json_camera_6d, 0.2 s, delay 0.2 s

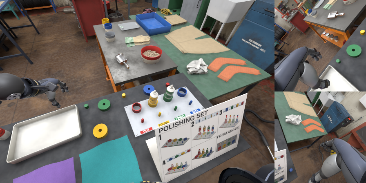R 532 -21 325, 0 62 78, 53 -67 53, 96, tips 15 -12 123, 21 106 124, 4 106 125, -13 107 122, -28 104 102. L -344 26 544, 0 62 78, 4 78 -62, 68, tips 15 -5 124, 24 -88 125, 7 -89 126, -10 -40 66, -22 -39 59. Base. Head -6 51. Camera 1503, 0 -62 -78
{"right": {"position": [0.532, -0.021, 0.325], "rotation": [-0.849, -0.412, 0.330, 0.528, -0.665, 0.528], "gripper": 0.096, "thumb": [0.015, -0.012, 0.123], "index": [0.021, 0.106, 0.124], "middle": [0.004, 0.106, 0.125], "ring": [-0.013, 0.107, 0.122], "little": [-0.028, 0.104, 0.102]}, "left": {"position": [-0.344, 0.026, 0.544], "rotation": [0.999, -0.027, 0.022, 0.035, 0.782, -0.622], "gripper": 0.068, "thumb": [0.015, -0.005, 0.124], "index": [0.024, -0.088, 0.125], "middle": [0.007, -0.089, 0.126], "ring": [-0.010, -0.040, 0.066], "little": [-0.022, -0.039, 0.059]}, "base": [0.000, 0.000, 0.000], "head": [-0.100, 0.898]}

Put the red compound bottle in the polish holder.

{"right": {"position": [0.532, -0.021, 0.325], "rotation": [-0.849, -0.411, 0.331, 0.528, -0.665, 0.528], "gripper": 0.096, "thumb": [0.015, -0.012, 0.123], "index": [0.021, 0.106, 0.124], "middle": [0.004, 0.106, 0.125], "ring": [-0.013, 0.107, 0.122], "little": [-0.028, 0.104, 0.102]}, "left": {"position": [-0.436, 0.047, 0.527], "rotation": [0.985, -0.137, 0.107, 0.173, 0.771, -0.612], "gripper": 0.069, "thumb": [0.015, -0.005, 0.124], "index": [0.024, -0.089, 0.125], "middle": [0.007, -0.089, 0.126], "ring": [-0.010, -0.040, 0.066], "little": [-0.021, -0.039, 0.060]}, "base": [0.000, 0.000, 0.000], "head": [-0.100, 0.898]}
